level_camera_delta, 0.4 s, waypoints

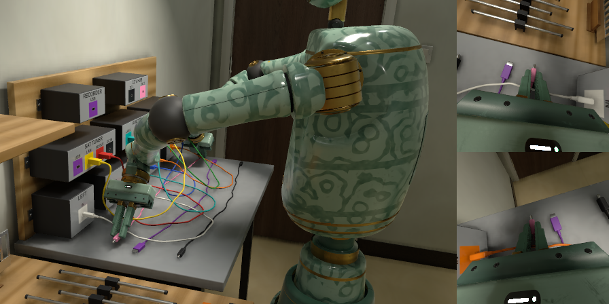R -67 501 1608, 18 74 65, 96 1 -28, 10. L -225 501 948, -14 74 -65, -98 0 22, 10. Base. Camera 531, 2 29 96, 100 -7 0

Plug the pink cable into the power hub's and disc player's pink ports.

R635476462501496500490 L636465476500507500490 B500500500
